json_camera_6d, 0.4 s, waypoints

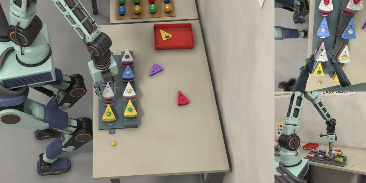R -122 2 1573, 3 58 82, 91 -35 21, 47. Base. Camera 1365, -2 -57 -82
{"arm": {"position": [-0.122, 0.002, 1.573], "rotation": [-0.407, -0.739, 0.537, 0.913, -0.347, 0.214], "gripper": 0.047}, "base": [0.000, 0.000, 0.000]}

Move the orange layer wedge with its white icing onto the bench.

{"arm": {"position": [-0.066, -0.023, 1.541], "rotation": [-0.407, -0.740, 0.535, 0.913, -0.346, 0.216], "gripper": 0.043}, "base": [0.000, 0.000, 0.000]}
